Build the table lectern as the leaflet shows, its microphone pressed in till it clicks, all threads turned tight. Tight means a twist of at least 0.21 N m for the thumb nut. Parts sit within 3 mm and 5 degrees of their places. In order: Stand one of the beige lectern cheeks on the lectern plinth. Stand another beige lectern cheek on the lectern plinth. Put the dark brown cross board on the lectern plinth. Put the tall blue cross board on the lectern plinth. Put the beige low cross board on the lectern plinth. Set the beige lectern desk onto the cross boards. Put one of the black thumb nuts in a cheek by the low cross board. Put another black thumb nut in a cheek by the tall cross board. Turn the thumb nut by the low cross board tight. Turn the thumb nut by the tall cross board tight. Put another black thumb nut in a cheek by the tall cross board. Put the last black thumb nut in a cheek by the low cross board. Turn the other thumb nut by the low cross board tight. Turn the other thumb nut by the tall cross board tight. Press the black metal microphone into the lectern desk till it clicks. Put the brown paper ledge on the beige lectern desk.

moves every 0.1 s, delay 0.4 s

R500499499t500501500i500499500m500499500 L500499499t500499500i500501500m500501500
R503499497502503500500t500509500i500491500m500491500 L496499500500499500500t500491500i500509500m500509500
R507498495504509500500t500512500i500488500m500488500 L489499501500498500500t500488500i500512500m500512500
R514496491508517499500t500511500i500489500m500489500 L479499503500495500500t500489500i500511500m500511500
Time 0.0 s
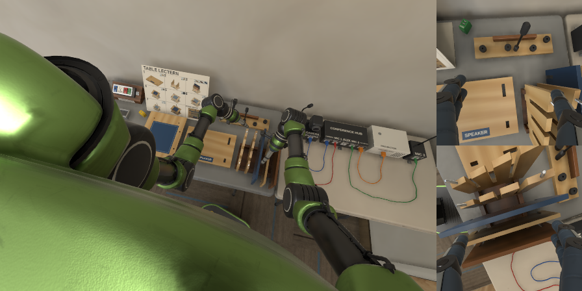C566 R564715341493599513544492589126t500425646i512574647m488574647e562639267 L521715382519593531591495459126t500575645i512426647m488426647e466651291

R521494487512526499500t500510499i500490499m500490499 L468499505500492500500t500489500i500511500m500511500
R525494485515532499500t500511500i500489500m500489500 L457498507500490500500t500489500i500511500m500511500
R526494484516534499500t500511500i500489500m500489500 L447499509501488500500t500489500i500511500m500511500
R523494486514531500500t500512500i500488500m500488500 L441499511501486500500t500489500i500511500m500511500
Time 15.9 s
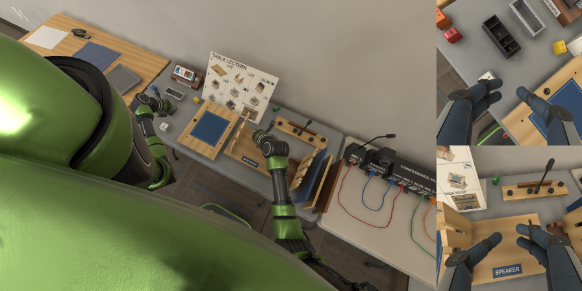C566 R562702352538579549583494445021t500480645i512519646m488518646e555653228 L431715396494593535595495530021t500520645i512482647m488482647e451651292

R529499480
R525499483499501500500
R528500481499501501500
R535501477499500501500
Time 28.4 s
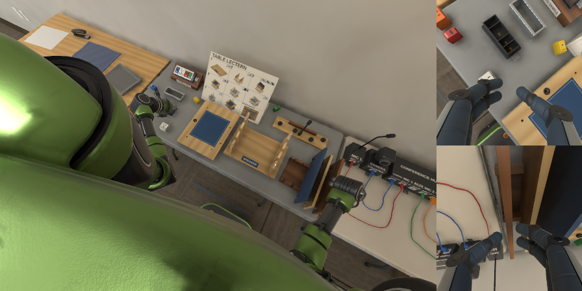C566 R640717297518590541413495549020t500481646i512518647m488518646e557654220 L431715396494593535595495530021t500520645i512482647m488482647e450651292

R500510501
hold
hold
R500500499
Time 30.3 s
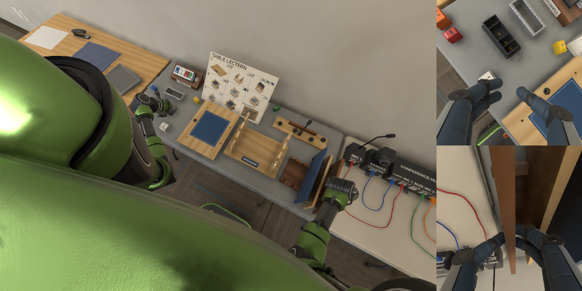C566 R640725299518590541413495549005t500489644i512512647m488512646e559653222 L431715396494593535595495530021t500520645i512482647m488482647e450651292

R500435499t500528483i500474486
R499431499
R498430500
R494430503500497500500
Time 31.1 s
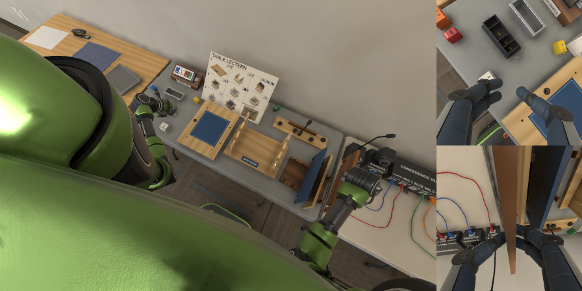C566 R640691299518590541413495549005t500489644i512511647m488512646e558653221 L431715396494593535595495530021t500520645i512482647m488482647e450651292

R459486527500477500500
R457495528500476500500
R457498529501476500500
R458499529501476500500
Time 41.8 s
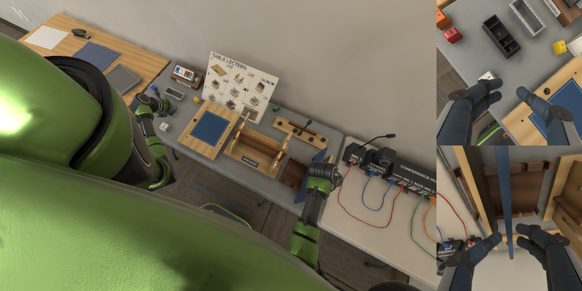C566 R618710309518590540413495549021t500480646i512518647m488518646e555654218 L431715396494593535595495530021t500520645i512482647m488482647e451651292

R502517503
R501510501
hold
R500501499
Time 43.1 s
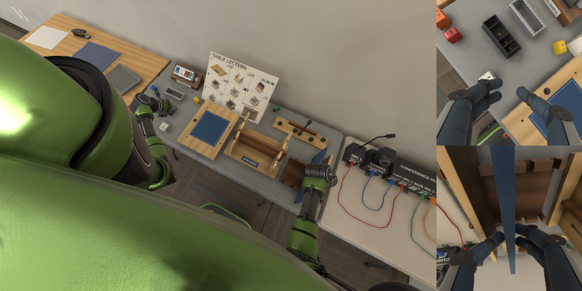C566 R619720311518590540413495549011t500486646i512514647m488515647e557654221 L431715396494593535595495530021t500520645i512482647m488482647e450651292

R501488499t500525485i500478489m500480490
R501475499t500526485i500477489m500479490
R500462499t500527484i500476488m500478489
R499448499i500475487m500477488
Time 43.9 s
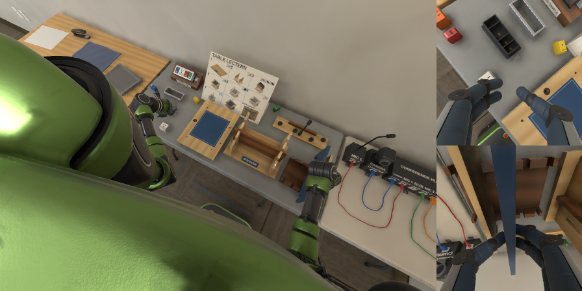C566 R619709311517590540413495549005t500489644i512512647m488512646e556654220 L431715396494593535595495530021t500520645i512482647m488482647e450651292

R499430499
R496437502500497500500
R492448507500493500500
R486464514500487500500
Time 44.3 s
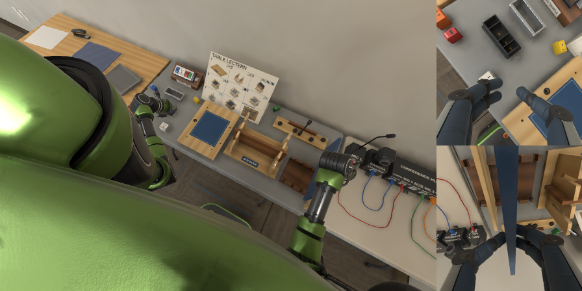C566 R619686311518590540413495549005t500489644i512512647m488512646e557653221 L431715396494593535595495530021t500520645i512482647m488482647e450651292

R480479519500483500500
R476490524500479500500
R473496526500477500500
R472498527500476500500
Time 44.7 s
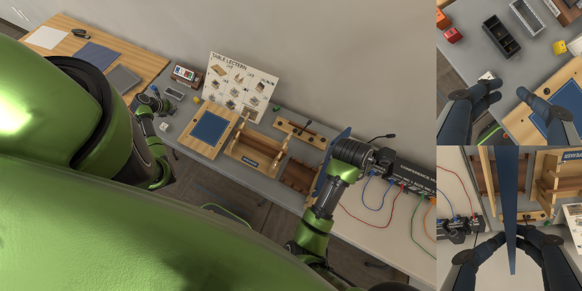C566 R616667314515590541410495543005t500489644i512512647m488512646e559653227 L431715396494593535595495530021t500520645i512482647m488482647e450651292

R471499527501475500500
R472498528501475500500
R472499528501476500500
R472498528500476500500
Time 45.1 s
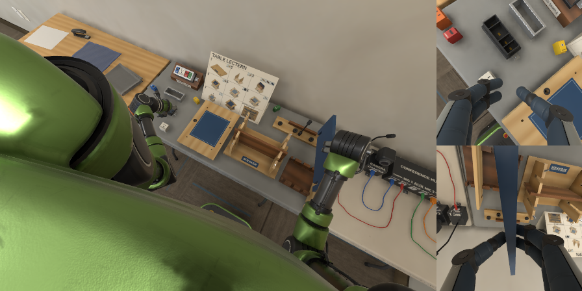C566 R607665323503590543402495518005t500489644i512512647m488512646e560653230 L431715396494593535595495530021t500520645i512482647m488482647e450651292

R471498528500476500500
R472498528500475501500
R472499527501475501500
R472498527501476501500
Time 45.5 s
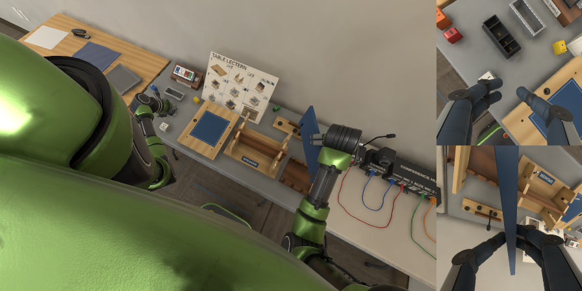C566 R597665333491590542401496488005t500489644i512512647m488512646e560652234 L431715396494593535595495530021t500520645i512482647m488482647e450651292

R472498527501476500500
R472497528501476500500
R471498529501476500500
R471498528500476500500
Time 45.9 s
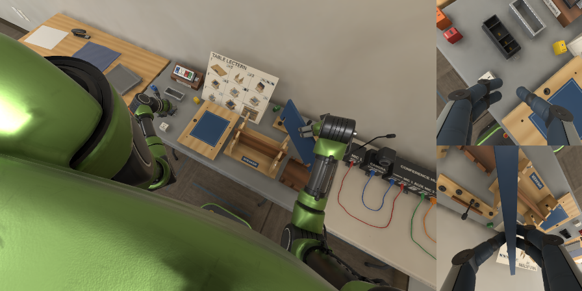C566 R587665343478590537409495460005t500489644i512512647m488512646e561651239 L431715396494593535595495530021t500520645i512482647m488482647e450651291

R471498528500476500500
R472499527500476501500i500474486
R474500527501477501500
R477506523501480501500
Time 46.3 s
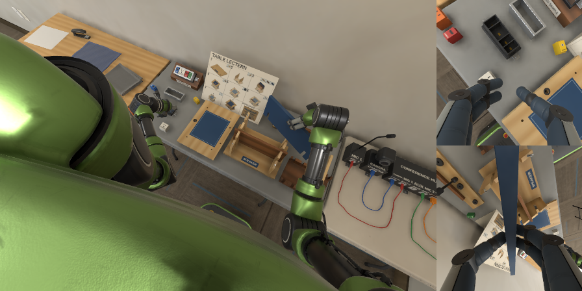C566 R576665353469590530424495435005t500489644i512512647m488512646e562648248 L431715396494593535595495530021t500520645i512482647m488482647e450651291

R482516518501484500500
R488523511501489500500
R494523505501494500500
R497517501
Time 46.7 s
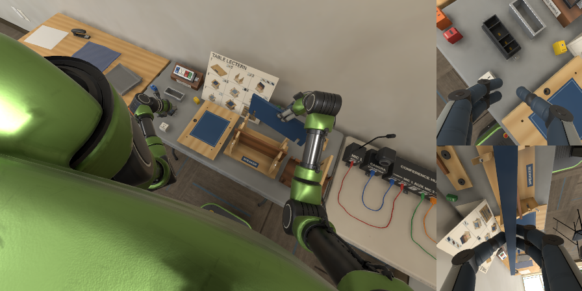C566 R567666363461590520445495417005t500489644i512512646m488512646e563644257 L431715395494593535595495530021t500520645i512482647m488482647e451651291

hold
hold
hold
hold
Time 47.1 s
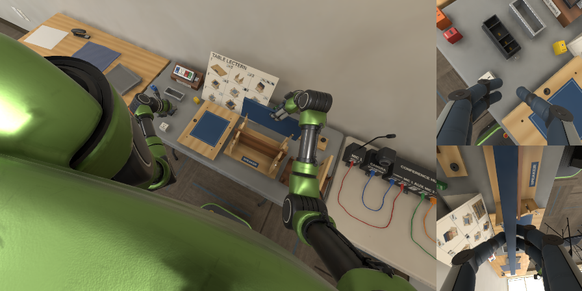C566 R563674366460590516454495411005t500489644i512512646m488512646e563643259 L431715395494593535595495530021t500520645i512482647m488482647e451651291

R501505498500500500500
R501512498499500500500
R501520498498499501500
R500524498
R500526498498499501500
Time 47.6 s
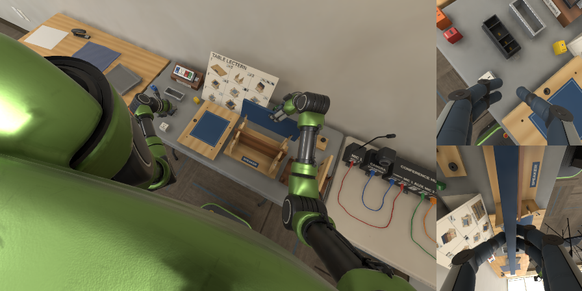C566 R563675366460590516454495411005t500489644i512512646m488512646e562644258 L431715395494593535595495530021t500520645i512482647m488482647e451651291

R500527498
R501522498499500501500
R501517498
R501512499
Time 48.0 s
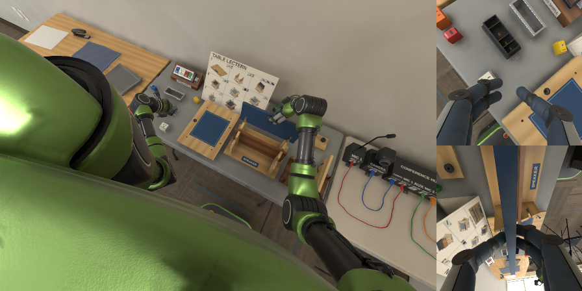C566 R563683366459590514455493411005t500489644i512512646m488512646e563644258 L431715395494593535595495530021t500520645i512482647m488482647e451651291

R501508500
R501506500
R501505500
R501506498
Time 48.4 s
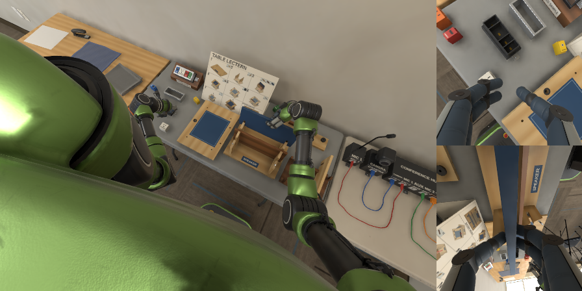C566 R563690366458590512455491411005t500489644i512512646m488512646e563644258 L431715395494593535595495530021t500520645i512482647m488482647e451651291

R500506497
R500504497t500526485i500473485
hold
hold
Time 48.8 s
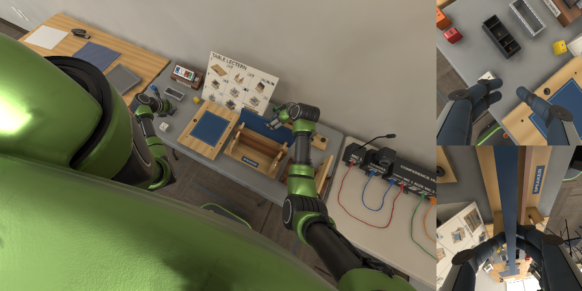C566 R563694367458590513455491411005t500489644i512512646m488512646e563643259 L431715395494593535595495530021t500520645i512482647m488482647e451651291

hold
R500505498
R500512498
R500521498
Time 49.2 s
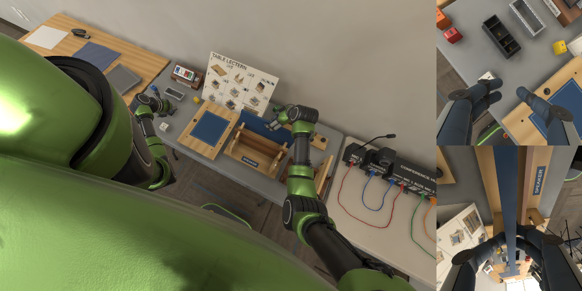C566 R563696366458590513455491411005t500489644i512512646m488512646e563644258 L431715395494593535595495530021t500520645i512482647m488482647e450651291

R500525499
R501525499
R501521498
R501519498500500500500
R500519498
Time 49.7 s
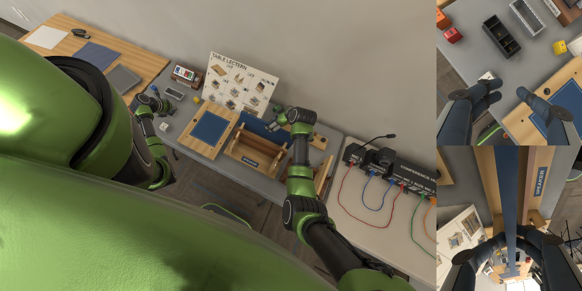C566 R563701366458590513455491411005t500489644i512512646m488512646e563644258 L431715395494593535595495530021t500520645i512482647m488482647e451651291

R500520498
R500521498
R501520498
R501517498
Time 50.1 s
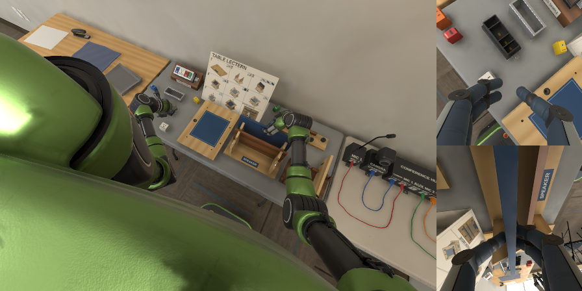C566 R563709366458590512455491411005t500489644i512512646m488512646e563643260 L431715395494593535595495530021t500520645i512482647m488482647e451651291

R501510498
hold
hold
hold
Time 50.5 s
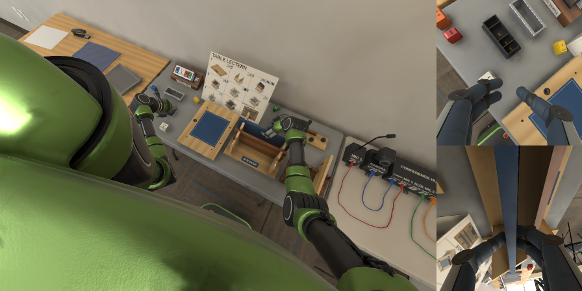C566 R563717366458590512455491411005t500489644i512512646m488512646e563642261 L431715395494593535595495530021t500520645i512482647m488482647e450651291

hold
R500500499t500520490i500479489m500482492
Rt500507497i500492497m500494498
Rt500499500i500501500m500501500
Rt500498500i500502500m500502500
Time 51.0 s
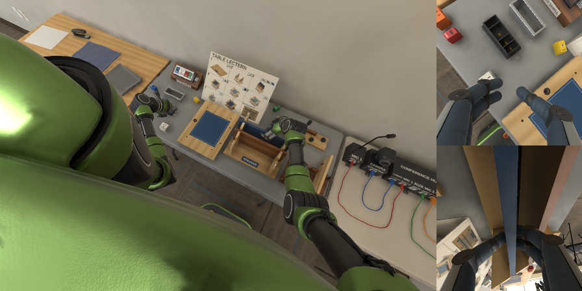C566 R563719366458590512455491411007t500488645i512512647m488512646e563642262 L431715396494593535595495530021t500520645i512482647m488482647e451651291

Rt500497500i500503500m500503500
Rt500496500i500504500m500504500
Rt500495500i500504500m500504500
hold
Rt500497501
Ri500501500
R501498498
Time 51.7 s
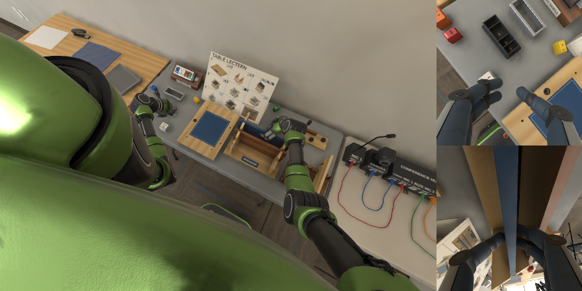C566 R563719366458590512455491411015t500484645i512516647m488516647e563642262 L431715395494593535595495530021t500520645i512482647m488482647e451651291

R502492498
R504485497
R508474495500502500500
R513465490499505499500
R521458482498511498500
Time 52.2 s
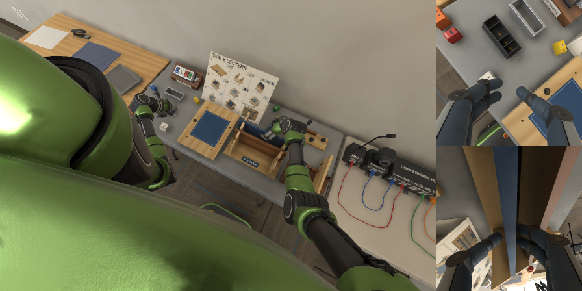C566 R563719366458590512455491411021t500480646i512518647m488518647e563642262 L431715395494593535595495530021t500520645i512482647m488482647e451651291

R528456472497517497500
R534458465496523496500
R537462461496527495500
R537471460496528495500
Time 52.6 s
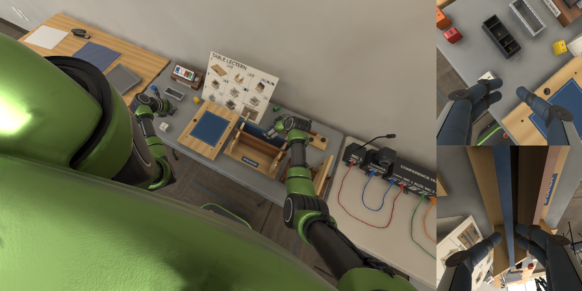C566 R566710364459590513452491413021t500480646i512518647m488518647e563645256 L431715395494593535595495530021t500520645i512482647m488482647e451651291

R536480462497527495500
R531490467497523496500
R525496473498519497500
R521501478499516498500
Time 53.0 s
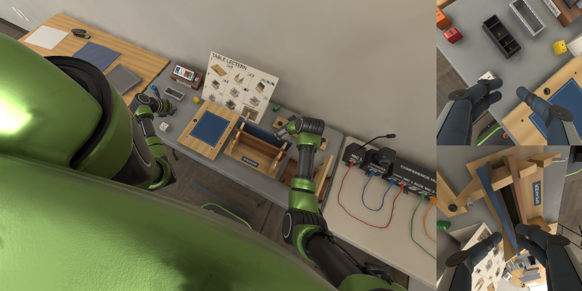C566 R578696353468593520430491430021t500480646i512518647m488518647e562649245 L431715396494593535595495530021t500520645i512482647m488482647e451651292

R520503479499515498500
R525504474500518498500
R529505468500522498500
R531505466501523498500
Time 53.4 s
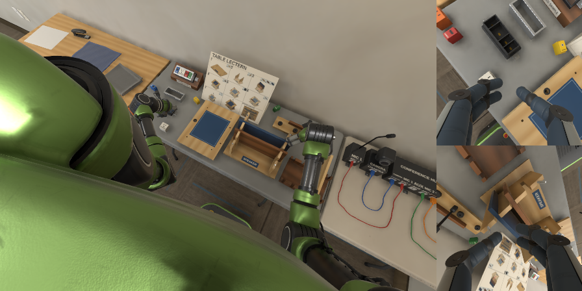C566 R588692343478594525413493452021t500480646i512518647m488518647e561651238 L431715396494593535595495530021t500520645i512482647m488482647e451651292

R529505468501522498500
R524504474501518498500
R520504479501515498500
R520507479502515499500
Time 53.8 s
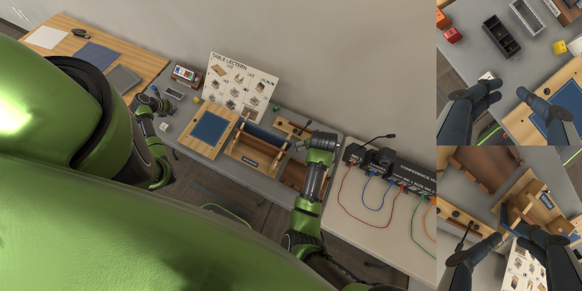C566 R597694334486595529404494473021t500480646i512518647m488518647e560652231 L431715396494593535595495530021t500520645i512482647m488482647e451651292

R523511476503517499500
R528519469504521499500
R533527465504524499500
R534536463505525499500
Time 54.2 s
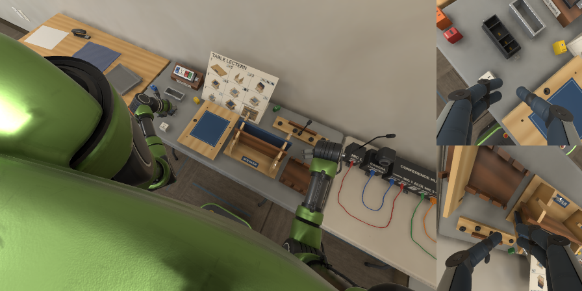C566 R606695326495594533400497494021t500480646i512518647m488518647e559653226 L431715396494593535595495530021t500520645i512482647m488482647e450651292

R533540465505525499500
R529540469505522499500
R525535474505519500500
R519527480504514500500
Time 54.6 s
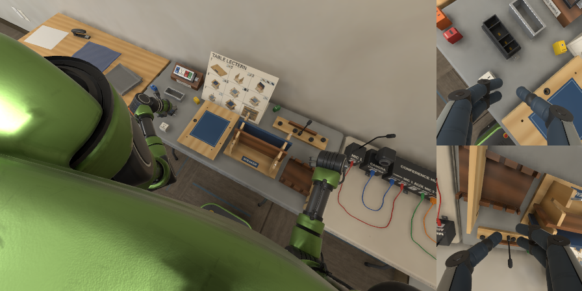C566 R615701317503593537401497515021t500480646i512518647m488518647e557653222 L431715396494593535595495530021t500520645i512482647m488482647e451651292

R513518485503510500500
R507510491
hold
hold
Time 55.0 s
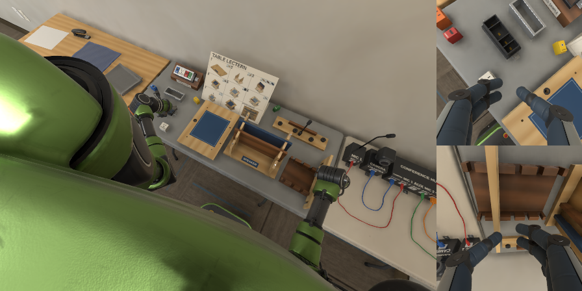C566 R626716306514590540410495543021t500480646i512518647m488518647e556654219 L431715396494593535595495530021t500520645i512482647m488482647e450651292

hold
R500505500
R501511502
R502518503499500499500
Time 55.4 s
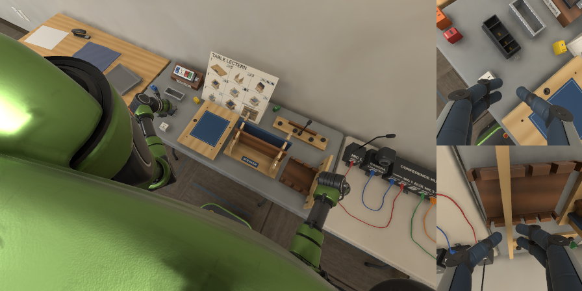C566 R629720303517590541413494549021t500480646i512518647m488518647e556654218 L431714396494593535595495530021t500520645i512482647m488482647e450651292

R502521504
R502521503
R501518503
hold
